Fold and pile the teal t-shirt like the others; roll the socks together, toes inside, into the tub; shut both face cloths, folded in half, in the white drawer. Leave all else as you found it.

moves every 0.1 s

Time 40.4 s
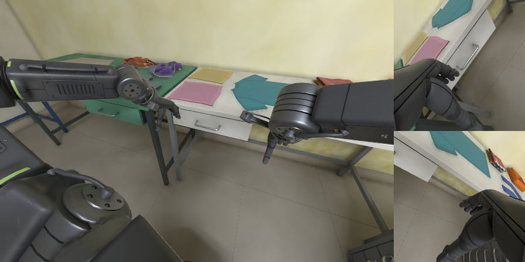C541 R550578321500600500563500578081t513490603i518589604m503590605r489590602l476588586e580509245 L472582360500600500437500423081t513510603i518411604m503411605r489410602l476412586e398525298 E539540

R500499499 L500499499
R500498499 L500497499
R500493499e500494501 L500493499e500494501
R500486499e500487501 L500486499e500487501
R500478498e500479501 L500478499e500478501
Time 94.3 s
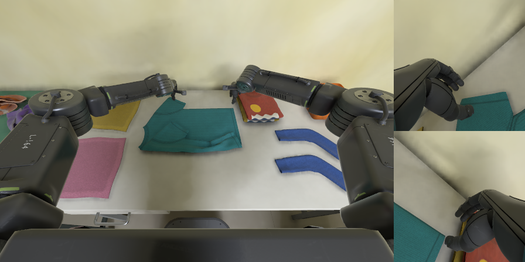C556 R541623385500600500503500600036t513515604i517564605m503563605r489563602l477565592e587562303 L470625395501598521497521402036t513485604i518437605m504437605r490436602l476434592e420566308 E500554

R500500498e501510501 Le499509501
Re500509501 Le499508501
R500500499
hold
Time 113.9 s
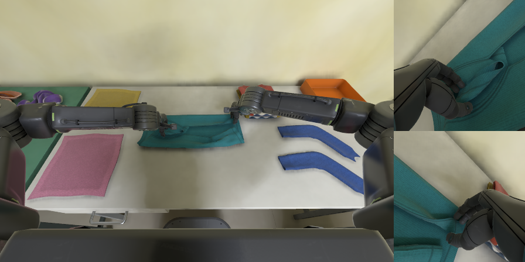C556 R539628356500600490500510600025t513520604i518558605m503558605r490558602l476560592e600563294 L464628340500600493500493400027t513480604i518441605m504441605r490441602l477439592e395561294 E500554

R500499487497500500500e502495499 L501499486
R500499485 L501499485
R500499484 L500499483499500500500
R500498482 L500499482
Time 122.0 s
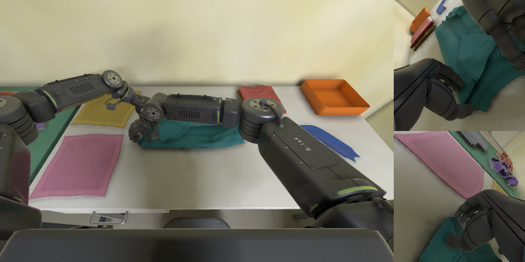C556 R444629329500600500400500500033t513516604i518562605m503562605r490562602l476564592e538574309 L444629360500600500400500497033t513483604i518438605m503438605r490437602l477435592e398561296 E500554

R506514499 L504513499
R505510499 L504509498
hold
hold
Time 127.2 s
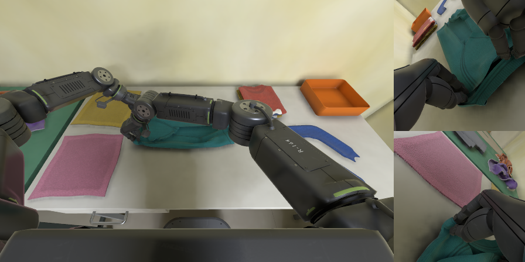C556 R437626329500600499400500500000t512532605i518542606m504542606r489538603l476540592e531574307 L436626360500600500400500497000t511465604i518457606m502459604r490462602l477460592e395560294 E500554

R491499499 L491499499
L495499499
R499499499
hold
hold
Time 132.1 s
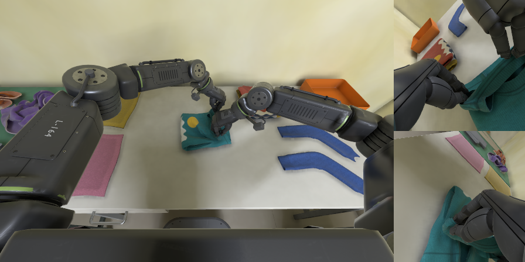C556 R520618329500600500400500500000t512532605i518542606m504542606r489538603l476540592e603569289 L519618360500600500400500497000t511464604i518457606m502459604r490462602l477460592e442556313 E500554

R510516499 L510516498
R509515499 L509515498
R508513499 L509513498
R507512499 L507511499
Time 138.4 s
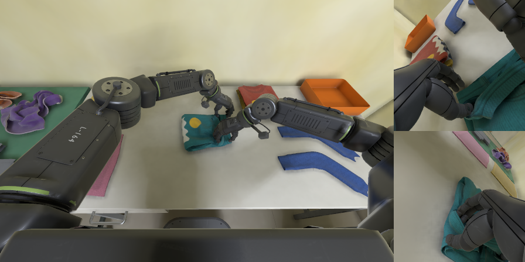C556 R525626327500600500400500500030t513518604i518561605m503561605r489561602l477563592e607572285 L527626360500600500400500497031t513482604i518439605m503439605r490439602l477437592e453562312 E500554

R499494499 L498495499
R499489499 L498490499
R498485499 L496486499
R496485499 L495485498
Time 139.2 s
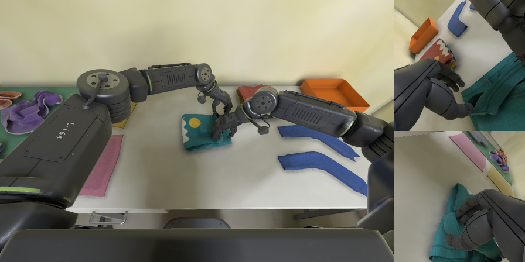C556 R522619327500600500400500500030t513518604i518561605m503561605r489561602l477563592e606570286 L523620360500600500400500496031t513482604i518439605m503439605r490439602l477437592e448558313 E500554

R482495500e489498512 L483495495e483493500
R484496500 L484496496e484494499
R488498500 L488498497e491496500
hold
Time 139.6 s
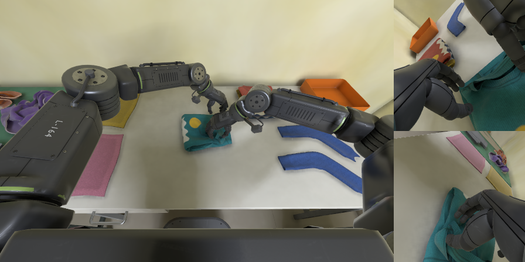C556 R518618328500600500400500500030t513518604i518561605m503561605r489561602l477563592e603569289 L519619359500600500400500496031t513482604i518439605m503439605r490439602l477437592e442556313 E500554

hold
hold
hold
hold
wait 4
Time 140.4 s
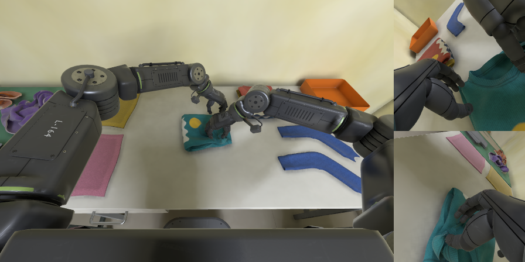C556 R517619328500600500400500500030t513518604i518561605m503561605r489561602l477563592e602569290 L518619359500600500400500497031t513482604i518439605m503439605r490439602l477437592e442556313 E500554

R500505499
R501511499
R503515499
R505515499
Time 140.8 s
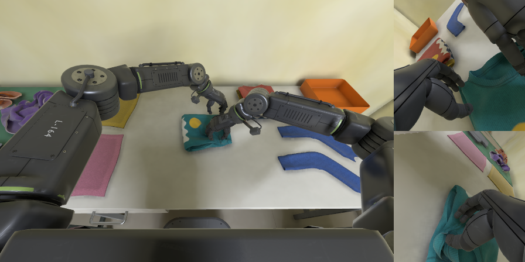C556 R518622328500600500400500500030t513518604i518561605m503561605r489561602l477563592e602571289 L518619359500600500400500497031t513482604i518439605m503439605r490439602l477437592e442556313 E500554

R510512498
R514509498
R519505497
R522503497
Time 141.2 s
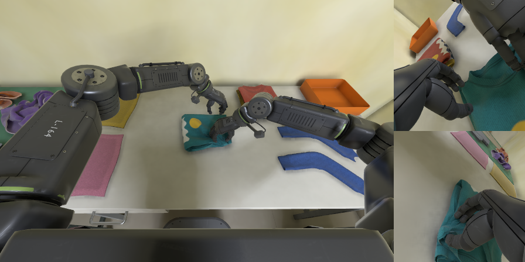C556 R522625327500600500400500500030t513518604i518561605m503561605r489561602l477563592e605572287 L518619359500600500400500497031t513482604i518439605m503439605r490439602l477437592e442556313 E500554

R524501497
R525500498
R524500498
R523499498
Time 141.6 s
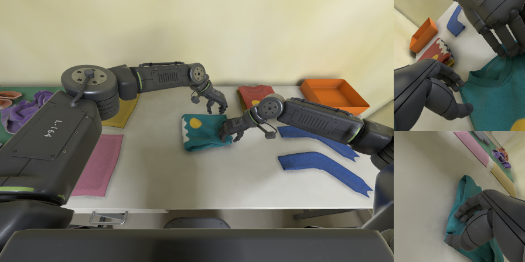C556 R531626327500600500400500500030t513518604i518561605m503561605r489561602l477563592e609571282 L518619359500600500400500497031t513482604i518439605m503439605r490439602l477437592e442556313 E500554

R521498498500503500500
R519496498500506500500
R516494497500508500500
R515492497500510500500
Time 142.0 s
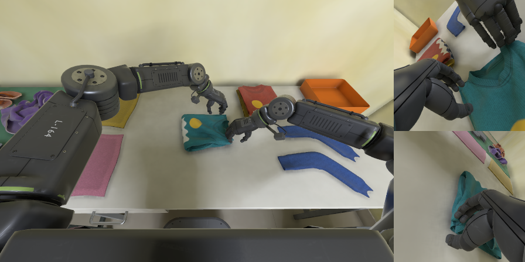C556 R537624326499600500400499507030t513518604i518561605m503561605r489561602l477563592e613569277 L518619359500600500400500497031t513482604i518439605m503439605r490439602l477437592e442556313 E500554

R513491496500511500500
R511490496500512499500
R509489495500513499500
R508488495500513500500
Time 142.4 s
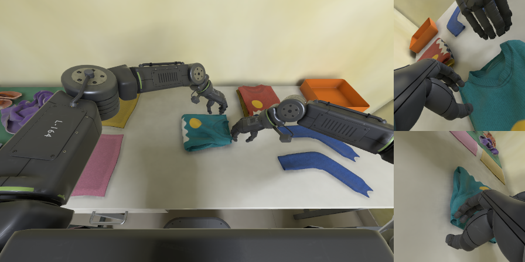C556 R541621325500600500402500520030t513518604i518561605m503561605r489561602l477563592e616567272 L518619359500600500400500497031t513482604i518439605m503439605r490439602l477437592e442556313 E500554

R506488495500514500500
R506488495500516500500
R506489495500518500500
R505490494500519500500
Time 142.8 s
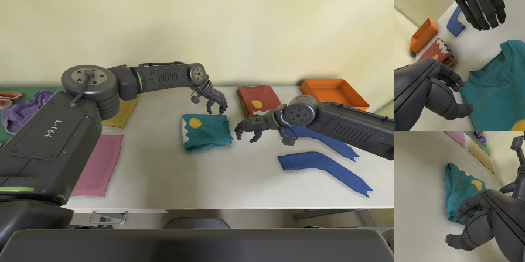C556 R544618324500600500408500538030t513518604i518561605m503561605r489561602l477563592e619564267 L518619359500600500400500497031t513482604i518439605m503439605r490439602l477437592e442556313 E500554

R505490494500519500500
R504491494500519500500
R504492494500519500500
R503492494500519500500
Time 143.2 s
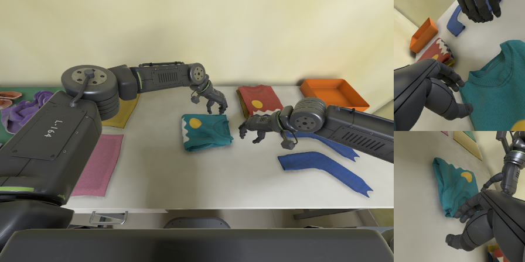C556 R546615322500600500418500557030t513518604i518561605m503561605r489561602l477563592e621562263 L518619359500600500400500497031t513482604i518439605m503439605r490439602l477437592e442556313 E500554

R503493494500518500500
R503493494500518500500
R503494494500518500500
R503494494500517500500
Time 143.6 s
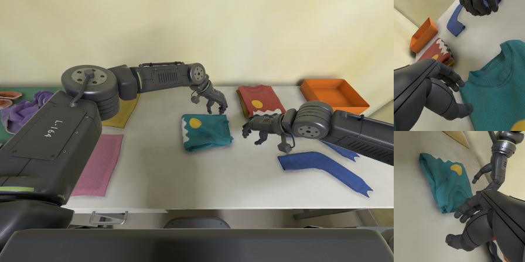C556 R547613320500600500432500573030t513518604i518561605m503561605r489561602l477563592e623561260 L518619359500600500400500497031t513482604i518439605m503439605r490439602l477437592e442556313 E500554

R502494494500517500500
R502494495500516500500e501497498
R501495495500516500500e501495500
R502495495500515500500e499496501
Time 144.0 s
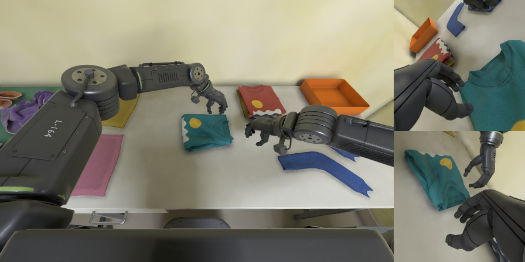C556 R548611319499600500446499584030t513518604i518561605m503561605r489561602l477563592e623560258 L518619359500600500400500497031t513482604i518439605m503439605r490439602l477437592e442556313 E500554

R502495495500515499500e500499501
R501495494500514499500
R501496495500514500500
R501497495500512500500
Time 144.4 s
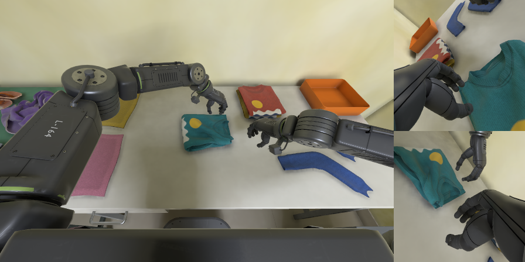C556 R549610318500600500461500592030t513518604i518561605m503561605r489561602l477563592e623560258 L518619359500600500400500497031t513482604i518439605m503439605r490439602l477437592e442556313 E500554

R501497497500509500500
hold
hold
hold
hold
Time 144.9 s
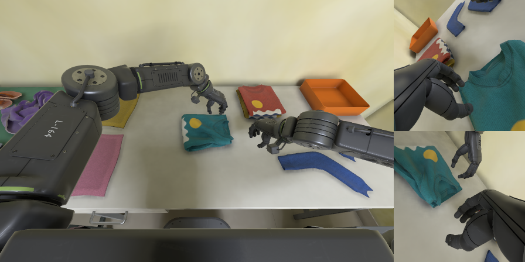C556 R549610317500600500466500594030t513518604i518561605m503561605r489561602l477563592e623560259 L518619359500600500400500497031t513482604i518439605m503439605r490439602l477437592e442556313 E500554

R497500501500503500500t500494500i500506500m500506500r500506500l500506499 L500499499t500506500i500494500m500494500r500494500l500494500
R495500502500506500500t500491500i500509500m500509500r500510500l500509499 L501499499500501500500t500509500i500491500m500491500r500491500l501493500
R494500504500510500500
R494500505500512499500 L501500499r500495500l500496500
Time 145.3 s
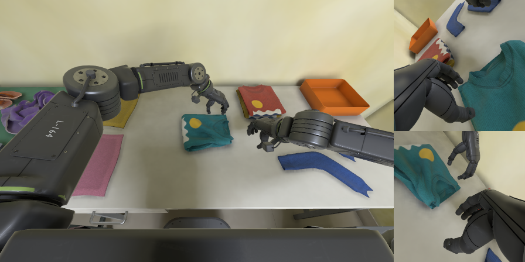C556 R548610318500600500473500596046t513510604i518569605m503569605r489570602l477571591e622561261 L519619359499600500400499497047t513490604i518431605m503431605r490431602l478431592e442556313 E500554

R493500505500513500500 L501500499500501499500l499497500
R492500506500513500500 L502500500
R492500506500514500500 L502500500500502500500l500499500
R491500506500515500500e487504525 L502500500
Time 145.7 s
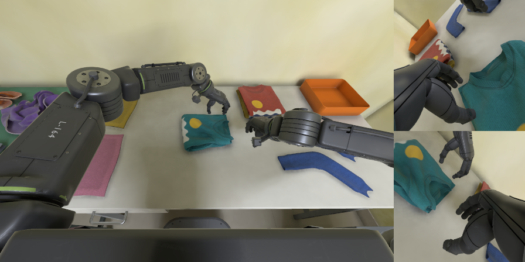C556 R546610320499600500488500599048t513509604i518570605m503570605r489571602l477572591e620564267 L520620359500600500400500499049t513491604i518430605m503430605r490430602l477428592e443557313 E500554

R490501506500516500500e486493529 L502501499
R490501506500516499500e485473534 L502500499501501500500
R490501507500517499500e481459538 L502500500
R491501507500517499500 L502500500500502499500
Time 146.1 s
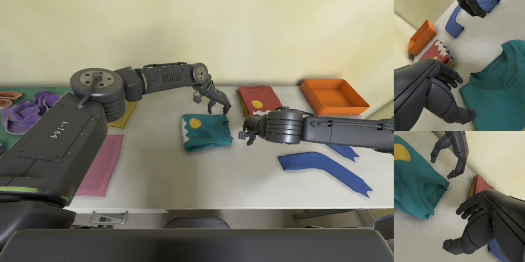C556 R542611323499600499507501600048t513509604i518570605m503570605r489571602l477572591e615558277 L521620360500600500400500500049t513491604i518430605m503430605r490430602l477428592e445557313 E500554

R491501507500518499500e472450537 L503500500
R491502507500518499500e466449536 L503500499500502500500
R491502507501519499500e463449534 L503500500
R491502507501519499500e461458530 L502501499500502500500
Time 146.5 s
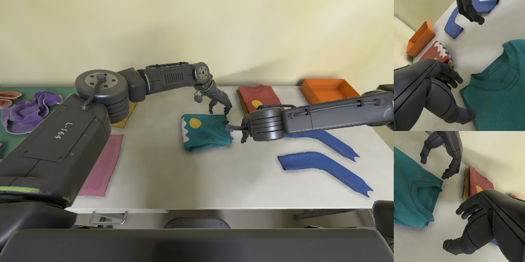C556 R540612325500600500527500596048t513509604i518570605m503570605r489571602l477572591e605542289 L522620360500600500400500502049t513491604i518430605m503430605r490430602l477428592e447558313 E500554

R491502506501519499500e459466527 L503501499
R491503506500519500500e460471523 L503500499500502500500
R490504505500518500500e461477521 L503500500
R490504504500518500500e462482518 L502500500
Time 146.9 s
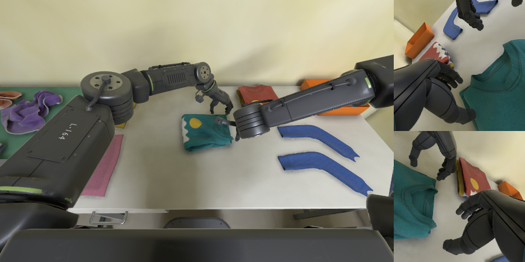C556 R537613327500600500547500588048t513509604i518570605m503570605r489571602l477572591e592532297 L523621360500600500400500504049t513491604i518430605m503430605r490430602l477428592e449559313 E500554

R489505504500517500500e462487517 L503500500501501500500
R489505504500517500500e464490515 L503500499500502500500
R489506503500516500500e465490513 L503500500
R490506503500516500500e466491511 L502500500500502500500
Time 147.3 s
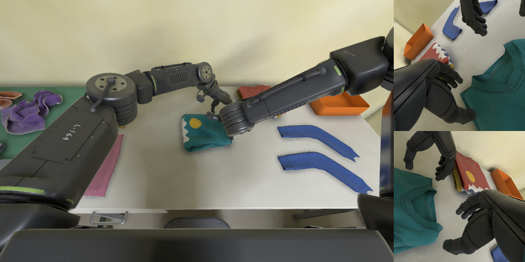C556 R534615329500600500561500579048t513509604i518570605m503570605r489571602l477572591e581528302 L524621360500600500400500506049t513491604i518430605m503430605r490430602l477428592e451560313 E500554

R491506503500516499500e466492510 L502500500
R491506503500516499500e466491508 L502500499
R491506502500515500500e467490506 L503500499500501500500
R491506502500514500500e468492505 L503500499500501500500
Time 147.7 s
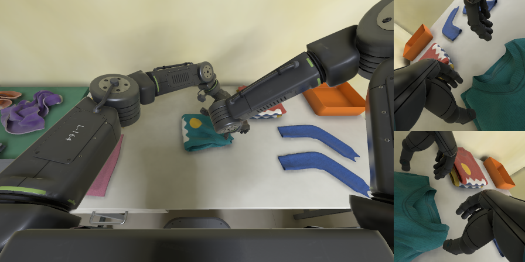C556 R531618330500600500576500565048t513509604i518570605m503570605r489571602l477572591e570524305 L525621361500600500400500507049t513491604i518430605m503430605r490430602l477428592e453560312 E500554

R492505501500513500500e473495504 L502500499500502500500
R493505501500512500500e477498504 L502500499
R493504501500511500500 L502500499
R494504501500510500500 L502500499e505507498
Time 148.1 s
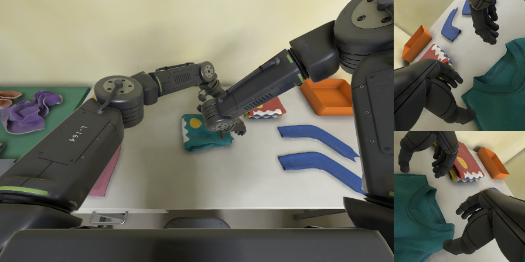C556 R529619331500600500584500554048t513509604i518570605m503570605r489571602l477572591e562523306 L526622361500600500400500509049t513491604i518430605m503430605r490430602l477428592e455561312 E500554

R495503500500507500500
hold
hold
hold
R500505499 L499504498
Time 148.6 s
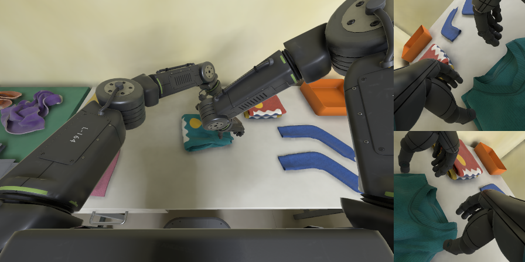C556 R528620331500600500587500550048t513509604i518570605m503570605r489571602l477572591e560524307 L527622361500600500400500509049t513491604i518430605m503430605r490430602l477428592e455563312 E500554

R500511499 L498509498
R499516499 L498514498
R499517500 L498515499e504515496
R499518499 L498515498
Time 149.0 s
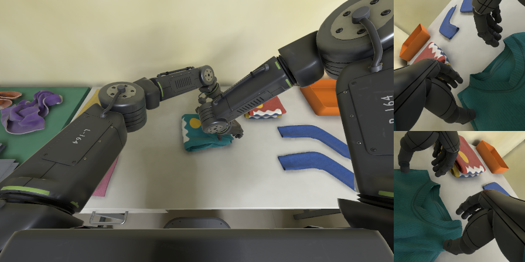C556 R528624331500600500587500550048t513509604i518570605m503570605r489571602l477572591e559528308 L526625361500600500400500509049t513491604i518430605m503430605r490430602l477428592e456565311 E500554

R499518499 L498515498
R499517499 L498515498
R499516499 L498514498
R499512499 L498510498
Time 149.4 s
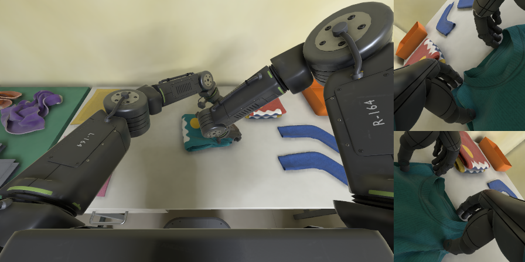C556 R527630331500600500587500550048t513509604i518570605m503570605r489571602l477572591e557532310 L526631361500600500400500509049t512491604i518430605m503430605r490430602l477428592e457569310 E500554

hold
hold
hold
Rt499498501 L499505499500501499500
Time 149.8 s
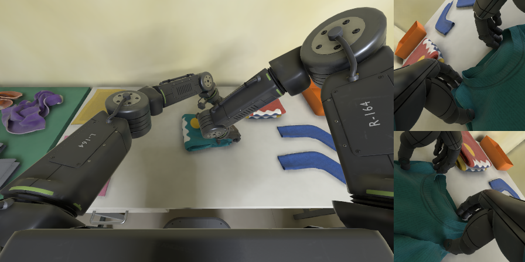C556 R527631332499600500587501550047t513510604i518570605m503570605r489571602l477572591e557533311 L526631361499600500400499508048t511491604i518430605m503430605r490430602l477428592e457570311 E500554

Rt500506501i500495500m500495500r500495500l500493500 Lt501495501i500505500m500505500r500505500l500505500
R499503498 L497505499
R498504498t500505500i500495500m500495500r500495500 L496505500i500505500m500505500r500505500l500505500
R497504498i500495500m500495500r500495500l500494500 L496505500t501495500i500505500m500505500r500505500l500505500
